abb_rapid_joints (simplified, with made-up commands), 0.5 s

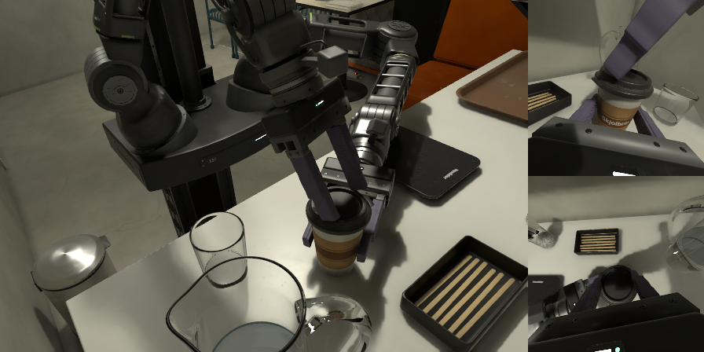R joints 103 -40 104 106 32 41 156, 578 -85 141, 44 9 -89, 21 -98 0, 63. L joints -129 -83 -111 113 77 -10 2, 577 -96 54, 44 -87 -24, -89 -45 0, 69. Torso joints 531. Camera 830 -374 472, -66 44 -61, 61 79 -9
T_ROB_R: MoveAbsJ [103.0,-40.1,103.8,105.7,32.1,40.7,156.0], v10, fine, tool0;
T_ROB_R: g_MoveTo 63.1;
T_ROB_L: MoveAbsJ [-129.0,-83.0,-110.8,113.2,76.9,-9.7,2.1], v10, fine, tool0;
T_ROB_L: g_MoveTo 69.3;
Set_torso [531.0];

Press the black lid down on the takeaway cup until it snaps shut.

T_ROB_R: MoveAbsJ [104.6,-40.6,105.5,106.9,33.4,38.7,154.8], v20, fine, tool0;
T_ROB_L: MoveAbsJ [-129.2,-82.7,-110.9,113.0,77.5,-9.5,1.8], v10, fine, tool0;
T_ROB_L: g_MoveTo 66.5;
Set_torso [530.1];
